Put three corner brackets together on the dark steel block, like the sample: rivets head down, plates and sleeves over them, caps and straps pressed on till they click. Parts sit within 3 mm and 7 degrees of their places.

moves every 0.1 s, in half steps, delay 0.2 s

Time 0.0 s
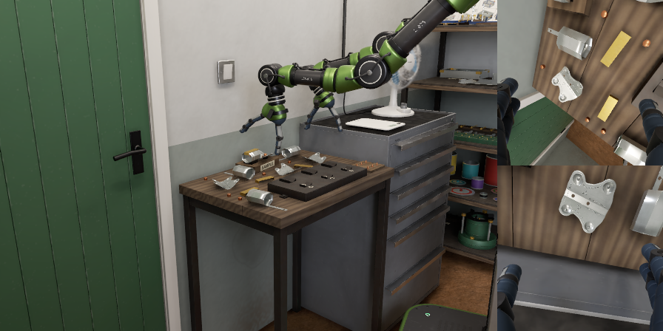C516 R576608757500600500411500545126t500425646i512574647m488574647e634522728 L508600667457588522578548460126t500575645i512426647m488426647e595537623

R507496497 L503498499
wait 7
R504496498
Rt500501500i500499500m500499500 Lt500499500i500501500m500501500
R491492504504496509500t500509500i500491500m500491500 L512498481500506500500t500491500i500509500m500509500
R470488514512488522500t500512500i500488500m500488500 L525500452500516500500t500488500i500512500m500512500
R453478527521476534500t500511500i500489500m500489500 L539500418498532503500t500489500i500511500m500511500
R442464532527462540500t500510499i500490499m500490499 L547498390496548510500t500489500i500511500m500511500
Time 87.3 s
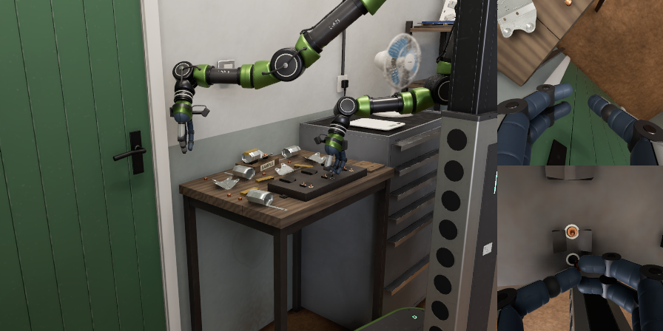C516 R573633660504599511563489577000t500492629i512507631m488504630e667559673 L445597633500600500490500400017t500517646i512483647m488483647e531531629

R503500499
hold
hold
R503502499
R503504499
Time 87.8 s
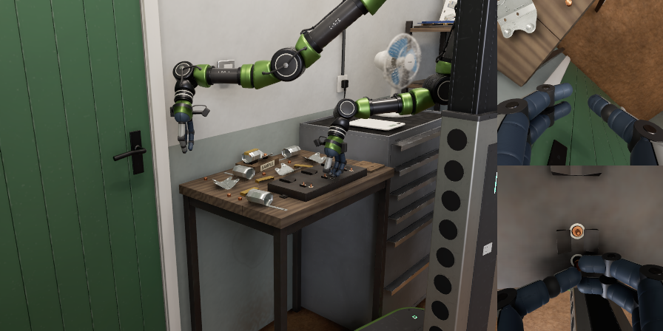C516 R573633659503599511563490577000t500492629i512507631m488504630e667559673 L446597633500600500490500400017t500517646i512483647m488483647e531531629

R503508499
R503510499
R503508499
hold
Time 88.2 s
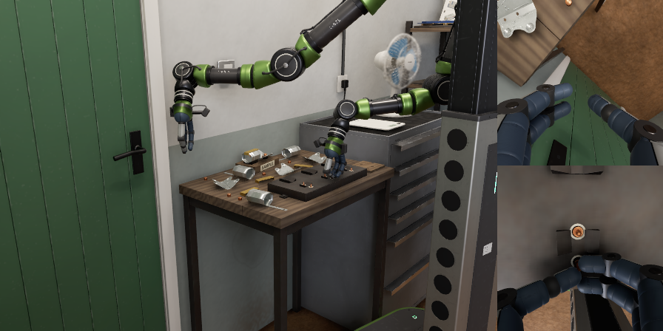C516 R573634659503599511563490577000t500492629i512507631m488504630e666559673 L446597633500600500490500400017t500517646i512483647m488483647e531531629

hold
Rt500501500
Ri500499500
Rt500499500i500501500m500501500
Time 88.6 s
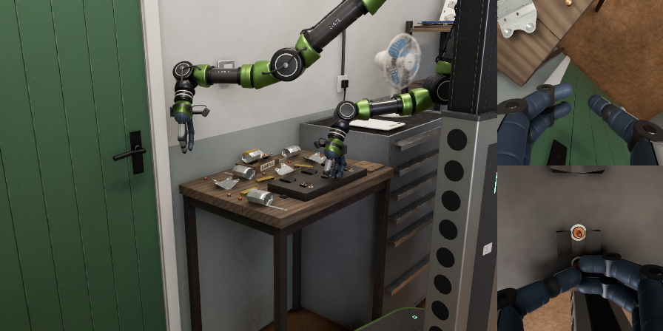C516 R572635659503599511563490577000t500493629i512507631m488504630e666559673 L446597633500600500490500400017t500517646i512483647m488483647e531531629

Rt500497500i500502500m500503500
Rt500496500i500504500m500504500
Rt500495500i500505500m500505500
R503498499t500492500i500506499m500508500
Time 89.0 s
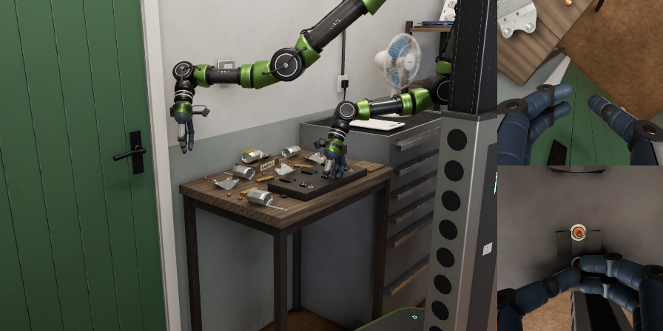C516 R573635659503599511563490577000t500490629i512509631m488506630e666559673 L446597633500600500490500400017t500517646i512483647m488483647e531531629

Rt500492501
Rt500493501
Rt500495502i500501500m500503501
hold
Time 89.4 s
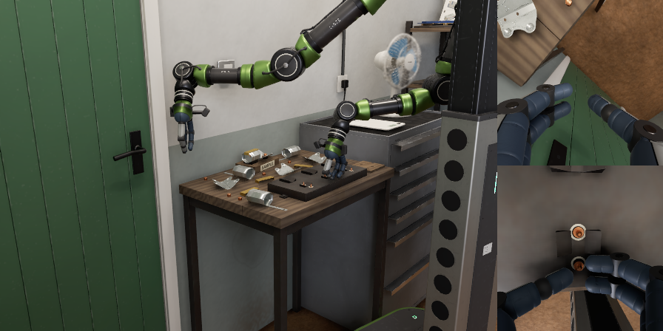C516 R573635659503599511563490577014t500483629i512515631m488513630e666559673 L446597633500600500490500400017t500517646i512483647m488483647e531531629

R503498499
R503496499
R503490499502498501500
R503482499
R503466499t500502500
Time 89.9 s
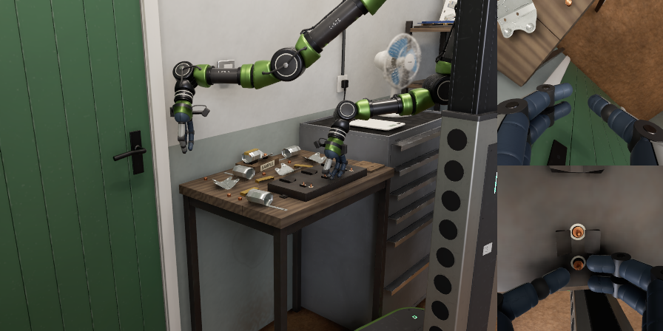C516 R573634659503599511562490577017t500481630i512515631m488514631e667559673 L446597633500600500490500400017t500517646i512483647m488483647e531531629

R503454499t500504500
R502460501t500504499
hold
hold
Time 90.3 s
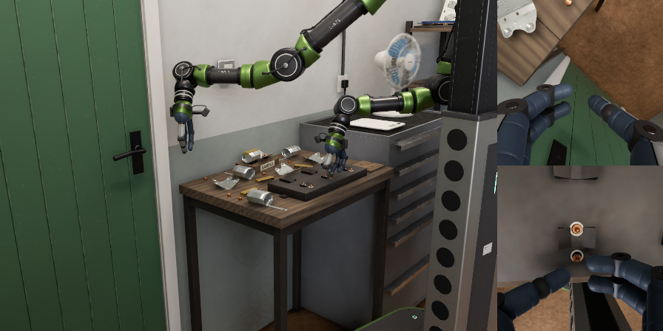C516 R573628659503599511562490578014t500483630i512515631m488514631e668560673 L446597633500600500490500400017t500517646i512483647m488483647e531531629

hold
hold
R505514477486502503500
R507528458477502507500
R508536460478502505500
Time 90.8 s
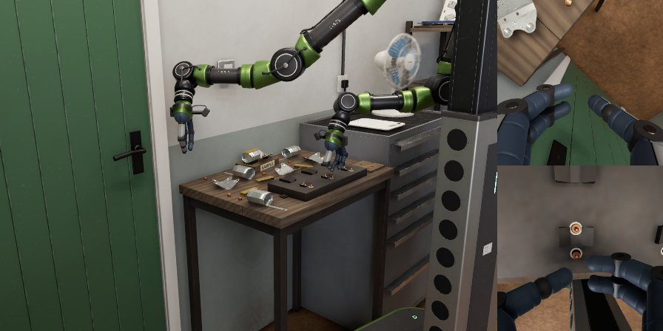C516 R572627659503599511562490578014t500484629i512515631m488514631e668560673 L446597633500600500490500400017t500517646i512483647m488483647e531531629

R506532478488500504500
R503524492
R501518498
R499510502
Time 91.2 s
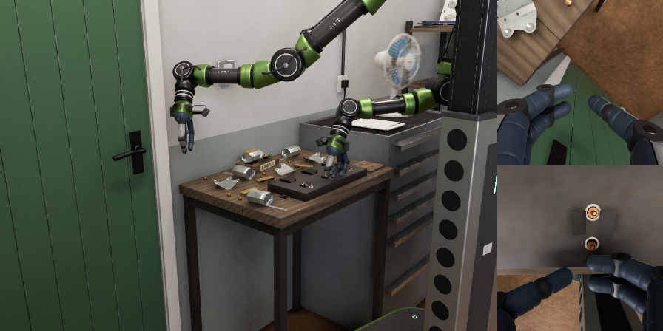C516 R573633654500600500563500578014t500484629i512515631m488514631e669560673 L446597633500600500490500400017t500517646i512483647m488483647e531531629

R500504504
R497500505
R497498505
hold
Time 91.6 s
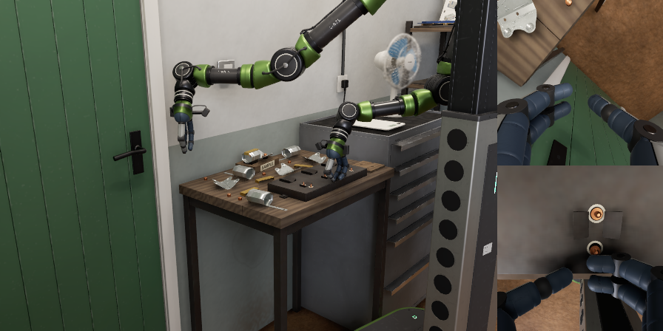C516 R573635654500600500563500578014t500484629i512515631m488514631e668560673 L446597633500600500490500400017t500517646i512483647m488483647e531531629

R502496501
R503492499
R504486498
R505480496
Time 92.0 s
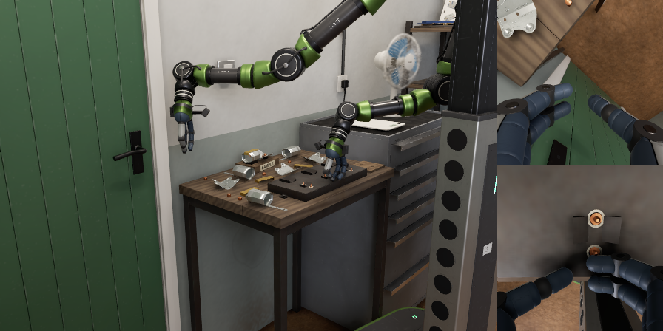C516 R572635655500600500563500578013t500484629i512515630m488514631e668560674 L446597633500600500490500400017t500517646i512483647m488483647e531531629

R507476500
R503468518
R499464539
R497470536
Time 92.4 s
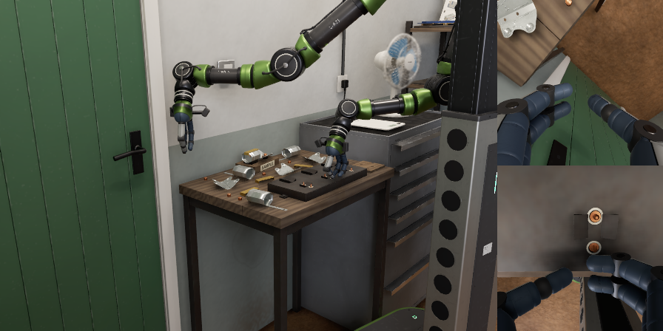C516 R572631654500600500563500578014t500484629i512515631m488514631e669560674 L446597633500600500490500400017t500517646i512483647m488483647e531531629

R500484523
hold
hold
hold
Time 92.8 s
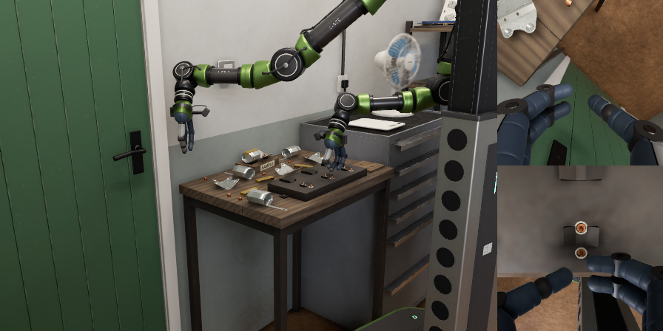C516 R572627660500600500563500578014t500484629i512515631m488514631e669560675 L446597633500600500490500400017t500517646i512483647m488483647e531531629

hold
Rt500493507i500507506m500507506
Rt500474517i500525516m500525516
Rt500454517i500540517m500541517
Rt500452510i500547510m500547510
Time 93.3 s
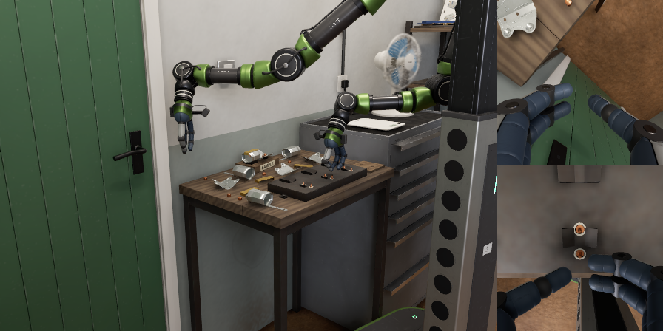C516 R572627660500600500563500578029t500476637i512522638m488522638e669560675 L446597633500600500490500400017t500517646i512483647m488483647e531531629

hold
Rt500481497i500522498m500522497
Ri500511498m500511498
hold
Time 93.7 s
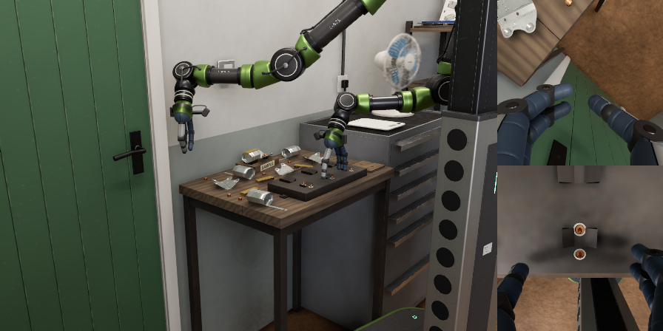C516 R572627660500600500563500578122t500429647i512568648m488568648e669560675 L446597633500600500490500400017t500517646i512483647m488483647e531531629

R503494499t500503500i500497500m500496500 L508498503500502500500t500504500i500496500m500496500
R503466499500504500500t500512500i500488500m500488500 L528502520500512500500t500513500i500488500m500488500
R507436504500508500500t500512500 L554506538500526500500t500520500i500480500m500480500
R526416526500514500500t500511499i500490499m500490499 L583512561500544500500t500525500i500475500m500475500
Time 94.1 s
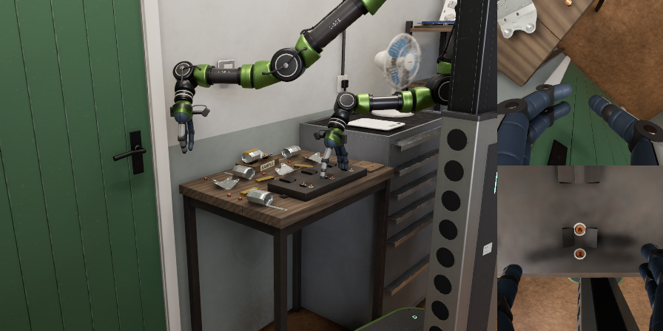C516 R572626660500600500563500578121t500430646i512568647m488568647e669560675 L447597634501600500488500401025t500521646i512480647m488480647e532533630

R551414555500518500500t500511499i500490499m500490499 L603512578500560500500t500527500i500472500m500472500
R577428585500520500500t500511500i500489500m500489500 L617514589500570500500t500526499i500473499m500473499
R591444604500522500500t500512500i500488500m500488500 L624516593500576500500t500518499
R599460613500522500500t500513500i500488500m500488500 L625518594500578500500i500490499m500490499
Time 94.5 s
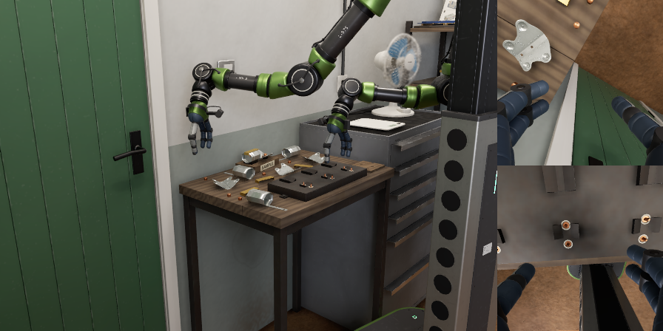C516 R578612668500600500570500571093t500445645i512555647m488555646e677561676 L462600646501600500458500409086t500552646i512449647m488449647e550546631

R603468615501524498500t500512500i500488500m500488500 L624520596502578501500
R602474617501524498500t500512500i500488500m500488500 L622520595502578501500
R602476617501524498500t500512500i500488500m500488500 L622520595502578501500
R603478618501522498500t500512500i500488500m500488500 L624518596500580500500
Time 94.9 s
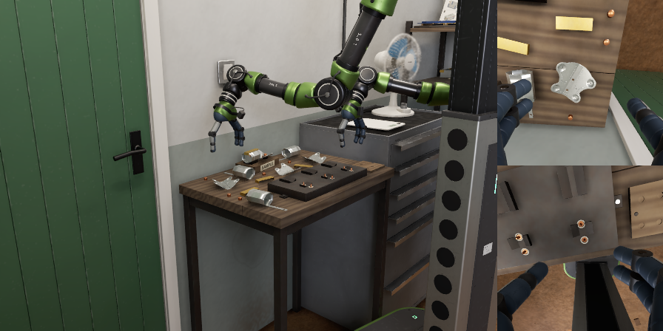C516 R595606688500600499579501561065t500459645i512541647m488541647e691562674 L483603663500600499422499438105t500561645i512440647m488440647e570556630

R605478619501522498500t500502500i500498500m500498500 L624518596500580500500
R605478619503524499500t500504499i500497499m500497499 L624520596501578498500
R603478618503524499500t500501500i500499500m500499500 L622520595501578498500
R600478616503522499500t500505500i500496500m500496500 L622522595501578498500
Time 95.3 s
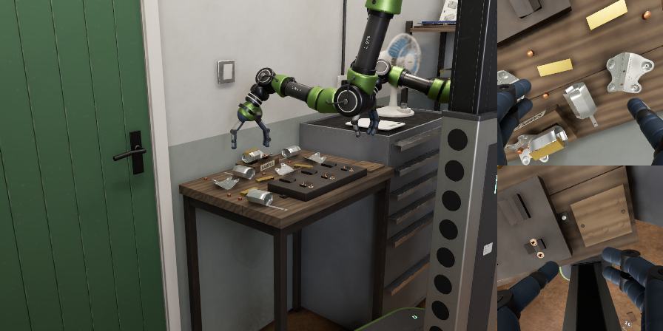C516 R612602708499600499587501550049t500467645i512533647m488533647e698562669 L504607680499600499402499481105t500562645i512440647m488440647e585560625

R598478612501522498500t500504500i500497500m500497500 L621526594503578499500
R588480601501520498500t500501500i500499500m500499500 L616536590503576499500
R578484591501518498500t500503500i500497500m500497500 L607546582503574499500
R564486575501514498500t500499500i500498500m500498500 L581564562501566498500
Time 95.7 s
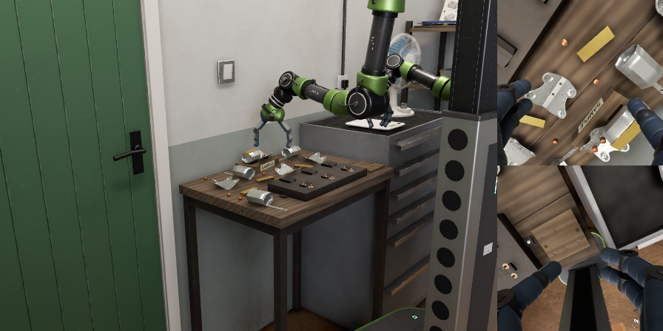C516 R629598727499600499593501537041t500472645i512530646m488530646e696562667 L524611696499600499404499527105t500562645i512440647m488440647e592562622

R550488559t500503500i500498500 L555576541501556498500
R532492536501504498500t500499500 L528580520501540498500
R516496517 L510570506501526498500
L501546498501514498500
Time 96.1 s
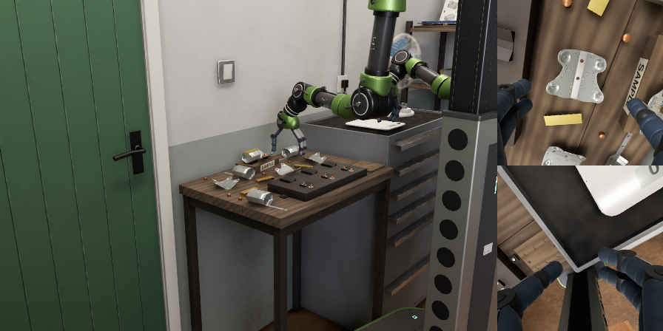C516 R638596739499600499595501532038t500473645i512528646m488528646e692562670 L535623705499600499419500559105t500562645i512440647m488440647e594562621

L499522497
hold
hold
hold
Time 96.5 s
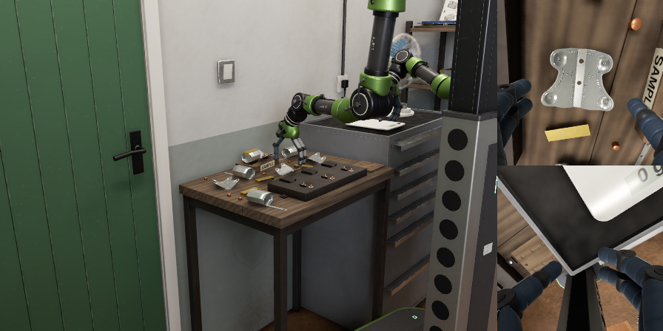C516 R639596739500600500595500531039t500471645i512528646m488528646e692562670 L535629705500600500423500564105t500562645i512440647m488440647e594562621

hold
hold
R498498499 L498500499
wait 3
L501510498
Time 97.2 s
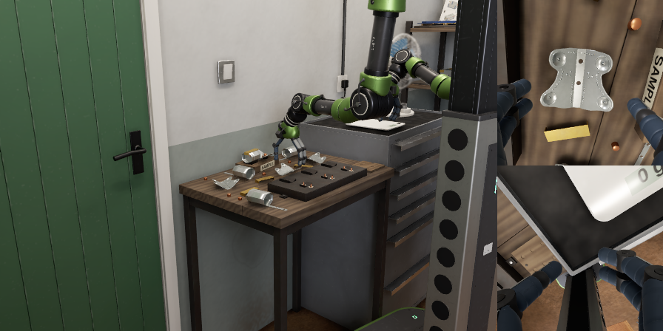C516 R638596739500600500595500531039t500471645i512528646m488528646e692562670 L535629705500600500423500563105t500562645i512440647m488440647e593562621

L500522496502502501500
L500530496
L500532496
L501530498
